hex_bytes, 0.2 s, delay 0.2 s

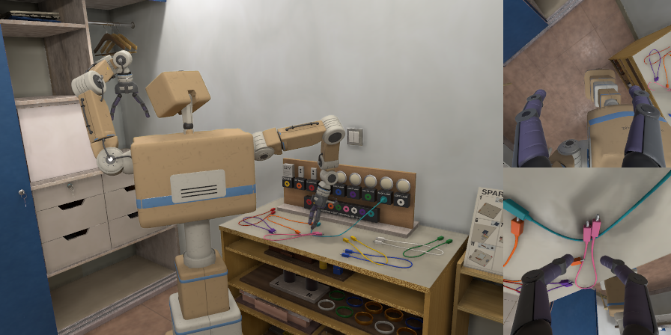R 243 685 1699, -34 94 -2, 5 0 -100, 42, tips 0 -30 146, 0 29 147. L -528 152 1688, -4 99 15, 95 -1 30, 126, tips 0 75 146, 0 -74 147. Base. Camera 741, -1 23 97, 100 5 0

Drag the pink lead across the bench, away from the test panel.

800800800800800800AA8800800800800800800800800800800800800000800800800800800800800800800
